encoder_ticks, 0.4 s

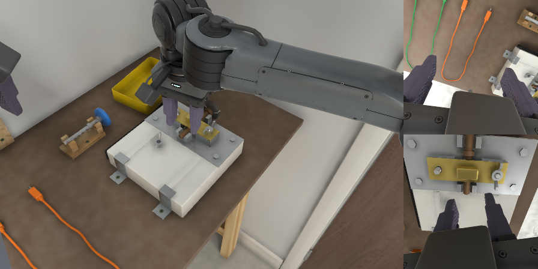R joints 9 1 -16 87 35 -96 56, 472 -195 959, 1 0 -100, -97 -25 -1, 40. L joints 25 -5 -20 90 4 -111 28, 548 90 1122, 10 2 -99, 21 -98 0, 94. Torso joints 652. Camera 188 128 1412, 39 -53 -75, -79 -62 2
2152,2060,1869,3035,2448,956,2683,40,2337,1994,1817,3073,2099,790,2370,94,652

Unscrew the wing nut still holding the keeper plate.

2092,2103,1880,3113,2523,933,2760,40,2338,1995,1817,3072,2099,790,2370,94,652
